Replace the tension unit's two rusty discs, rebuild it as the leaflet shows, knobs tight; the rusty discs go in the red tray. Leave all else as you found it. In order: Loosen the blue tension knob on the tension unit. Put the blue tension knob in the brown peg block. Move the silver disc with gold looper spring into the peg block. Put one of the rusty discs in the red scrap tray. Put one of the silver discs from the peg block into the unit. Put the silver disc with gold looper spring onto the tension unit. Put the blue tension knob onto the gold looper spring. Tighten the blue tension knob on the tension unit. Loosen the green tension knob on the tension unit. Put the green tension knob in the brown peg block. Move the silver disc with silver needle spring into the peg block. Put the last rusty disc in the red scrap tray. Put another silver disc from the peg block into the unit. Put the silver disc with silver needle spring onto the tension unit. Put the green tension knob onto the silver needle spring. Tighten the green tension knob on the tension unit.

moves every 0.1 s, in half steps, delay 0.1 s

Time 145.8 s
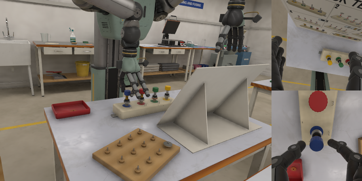C517 R491561447500600500570500428044t500468645i523604628m500530647r477604628e430461418 L590509454500600500424500436126t500576645i523426647m500426647r477426647e582423529

R501498502500392500500
R500498504500394500500e504494500
R500498504500394500500
R499498503498394501500e504490499
R499498503498392501500
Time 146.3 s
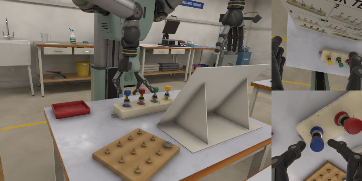C517 R491561447500600500599500511044t500468645i523604628m500530647r477604628e431459418 L590509454500600500424500436126t500576645i523426647m500426647r477426647e581423529

R499498503500392500500
R499500503500394500500e504492500
R499500503500394500500
R501498502499396498500
R501498502498392501500e504492499
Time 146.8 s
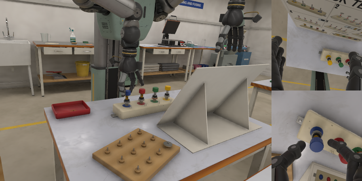C517 R491561447500600500543500590044t500468645i523604628m500530647r477604628e432457418 L590509454500600500424500436126t500576645i523426647m500426647r477426647e582423529

R499498503498394501500
R501498502500392500500e504490500
R501498502500394500500
R501498502500392500500
R499498503500392500500e502490499
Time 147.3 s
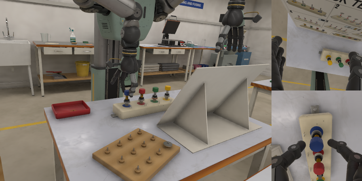C517 R491561447500600500438500579044t500468645i523604628m500530647r477604628e432455419 L590509454500600500424500436126t500576645i523426647m500426647r477426647e581423529

R499498503499394498500
R501498502497392499500
R501498502498394501500e511490500
R501498502500396500500
R501498502500392500500
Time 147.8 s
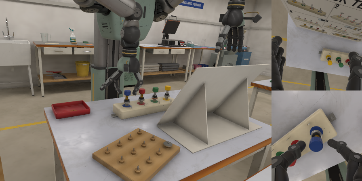C517 R491560446500600500401500488044t500468645i523604628m500530647r477604628e433453419 L590509454500600500424500436126t500576645i523426647m500426647r477426647e582423529

R501498502500392500500e499510498
R501498502499392498500
R499500503499394498500
R500498504498394501500
R501498504498400501500
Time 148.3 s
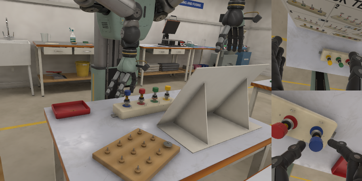C517 R491561446500600500449500414044t500468645i523604628m500530647r477604628e433454419 L590509454500600500424500436126t500576645i523426647m500426647r477426647e582422529

R501498504500432500500e507492502
R499498503500464500500
R499498503500478500500
R501498502500482500500
R501498502500482500500
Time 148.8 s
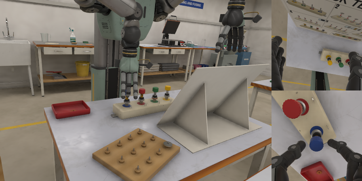C517 R491561446500600500514500401044t500468645i523604628m500530647r477604628e434452419 L590509454500600500424500436126t500576645i523426647m500426647r477426647e582423529

R500498504500482500500
R500498504500480500500
R501498502500480500500e504492500
R501498504499482498500e512484504
R507500512499480498500e544438513
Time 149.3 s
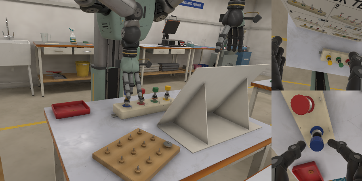C517 R491560446500600500532500405044t500468645i523604628m500530647r477604628e434451419 L590509454500600500424500436126t500576645i523426647m500426647r477426647e582423529

R504500509498482501500e581388533
R497496499e564410533
R497494499e523464515
hold
hold
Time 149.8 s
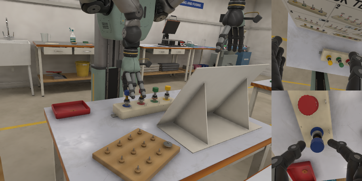C517 R492560447499600499543499410044t500468645i523604628m500530647r477604628e446433425 L590509454500600500424500435126t500576645i523426647m500426647r477426647e582423529

hold
R501498502500498500500
Rt500514500m500488500
hold
Rm500489500
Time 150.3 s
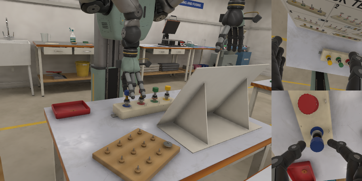C517 R491560447500600500543500410039t500471645i523604628m500527647r477604628e446433425 L590509454500600500424500436126t500576645i523426647m500426647r477426647e582422529

hold
Rt500506500m500492499
Rt500508499m500488497
Rt500511498m500485496
Rt500513496m500482494
Rt500514495
Rt500515493
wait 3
R497500499500544500500e467546481
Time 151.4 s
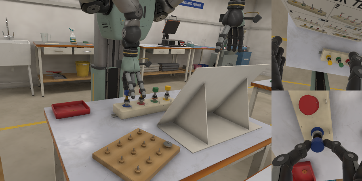C517 R491560447500600500543500410021t500481645i523604628m500520648r477604628e446433425 L590509454500600500424500436126t500576645i523426647m500426647r477426647e582423529

R497500497502590499500e436586469
R495498498502606499500e438596473
R493498498500608500500e462572485
R494500500501608502500
R494500502501606502500t500502500m500496499
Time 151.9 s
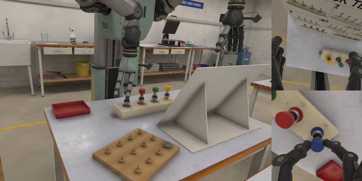C517 R492560447501600500471500404022t500480645i523604628m500519648r477604628e434451419 L590509454500600500424500435126t500576645i523426647m500426647r477426647e582422529

R493498503501606502500t500504499m500494497
R493498505500610500500t500506499m500491496e497508499
R495500504500606500500t500509497m500489495e502504499
R496500506503606501500t500513496m500487495
R497498508503606501500t500516495m500486495
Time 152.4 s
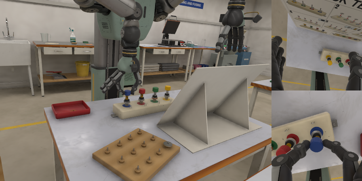C517 R491560446500600499403500474023t500478646i523604628m500518647r477604628e432454419 L590509454500600500424500436126t500576645i523426647m500426647r477426647e582422529

R497498508500606500500e502506499
R498498507500608500500
R499498509501608502500
R499498509503608501500e506506500
R501498508502608499500e504504500
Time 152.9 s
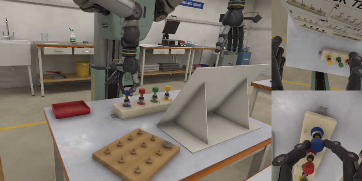C517 R491560446500600499427500568022t500480646i523604628m500519647r477604628e431456419 L590509454500600500424500436126t500576645i523426647m500426647r477426647e582422529

R501498508500606500500e504504499
R503498507500608500500e508498499
R503498507502606499500e504500500
R504498505502608499500e500506500
R504498505500606500500t500503499m500494499
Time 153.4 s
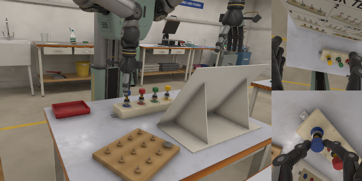C517 R490561447500600500521500598022t500480646i523604628m500519647r477604628e431457419 L590509454500600500424500436126t500576645i523426647m500426647r477426647e582422529

R504498505500606500500t500504498m500491499e504506499
R505498502500606500500t500505497m500488497
R504498500500608500500t500508496m500484496
R503498501500608500500t500510495m500483494e502506499
R502498499500606500500t500513495m500482494
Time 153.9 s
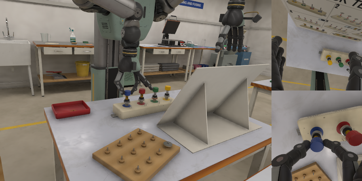C517 R491560447500600500594500534022t500479645i523604628m500519648r477604628e431459418 L590509454500600500424500436126t500576645i523426647m500426647r477426647e582423529

R501498497500606500500
R499498498500608500500e496504500
R499498498498608501500
R497498499498600501500
R497498499500562500500t500504500m500497499
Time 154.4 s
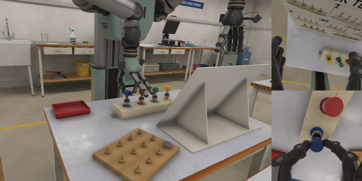C517 R492561447500600500578500438022t500479645i523604628m500519648r477604628e431461418 L590509454500600500424500436126t500576645i523426647m500426647r477426647e582423529

Rt500506500m500495497
Rt500509499m500493496
Rt500513498m500491496
Rt500497500m500504499
R497498499498500501500t500482499m500510499
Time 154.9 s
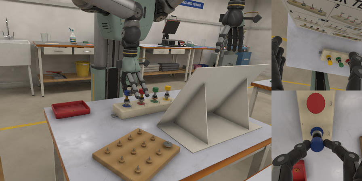C517 R491560447500600500558500419023t500480646i523604628m500520647r477604628e430462418 L590509454500600500424500436126t500576645i523426647m500426647r477426647e581423529

Rt500484498m500510499
Rt500484497m500510500
Rt500495499m500503501
Rt500502500m500500501
Rt500505501
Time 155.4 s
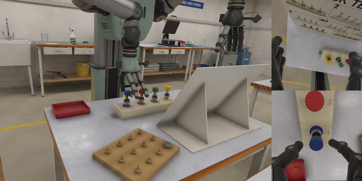C517 R491560446500600500558500419051t500463645i523604628m500531647r477604628e430462418 L590509454500600501424500436126t500576645i523426647m500426647r477426647e581423529

hold
Rt500503500m500499500
hold
hold
R499498503500454500500e504492500
R500498504500410500500
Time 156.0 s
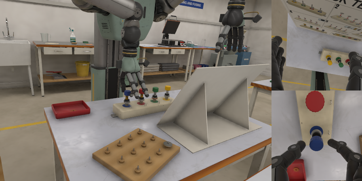C517 R491560446500600500558500419044t500468645i523604628m500530647r477604628e430462418 L590509454500600500424500436126t500576645i523426647m500426647r477426647e581423529

R500498504500394500500
R500500504500394500500e509492501
R499498503498392501500
R501498502498392501500
R499498503500392500500
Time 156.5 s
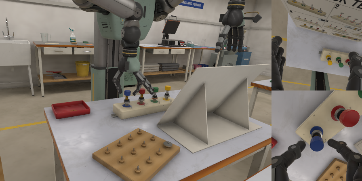C517 R491560447500600500600500499044t500468645i523604628m500530647r477604628e431459418 L590509454500600500424500436126t500576645i523426647m500426647r477426647e582422529

R499498503500392500500e500492500
R499498503500394500500
R500498504500392500500e509490501
R499498503499392498500
R501498502497392499500
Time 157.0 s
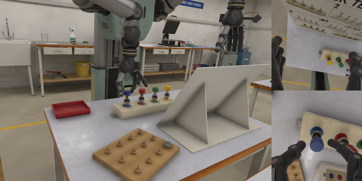C517 R491560447500600500553500585044t500468645i523604628m500530647r477604628e432457418 L590509454500600500424500436126t500576645i523426647m500426647r477426647e582423529

R499500503498394501500e506492500
R499498503500392500500
R499498503500394500500
R498498501498394501500e506490500
R500498500498394501500
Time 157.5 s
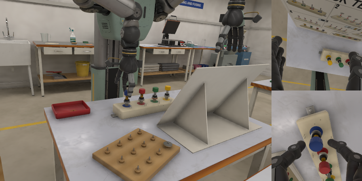C517 R491561447500600500456500590044t500468645i523604628m500530647r477604628e432456419 L590509454500600500424500436126t500576645i523426647m500426647r477426647e582423529

R501498502500392500500
R501498502500392500500e507490502
R501498502499394498500
R501498504499394498500
R499498503498392501500e509490501
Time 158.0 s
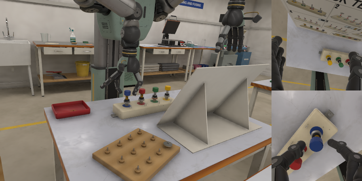C517 R491560446500600500400500510044t500468645i523604628m500530647r477604628e433453419 L590509454500600500424500436126t500576645i523426647m500426647r477426647e582423529

R501498502498392501500e504500499
R501498502500394500500
R501498502500394500500
R501498502500394500500
R500498504500394500500
